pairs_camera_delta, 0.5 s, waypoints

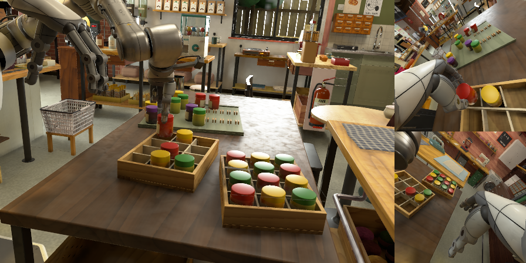R -219 -86 564, -7 95 32, 98 13 -17, 104, tips 9 -10 133, 25 112 135, 6 113 135, -11 113 131. L -91 -46 935, -7 94 33, 17 33 -93, 37, tips 14 -22 134, 26 -75 136, 7 -73 135, -12 -46 60. Base. Camera 365, 6 -95 -32

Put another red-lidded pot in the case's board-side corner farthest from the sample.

R: position x=+0 y=+0 z=+0 thumb thumb_x=+0 thumb_y=+0 thumb_z=+0 index index_x=+0 index_y=+0 index_z=+0 ring ring_x=+0 ring_y=+0 ring_z=+0 | L: position x=-2 y=+35 z=+12 rotation rx=+0.0 ry=+0.0 rz=+0.0 grip=-15 thumb thumb_x=-1 thumb_y=-17 thumb_z=-3 index index_x=-1 index_y=+8 index_z=-2 middle middle_x=+0 middle_y=+7 middle_z=-2 | base forward=+0 left=+0 turn_left=+0.0
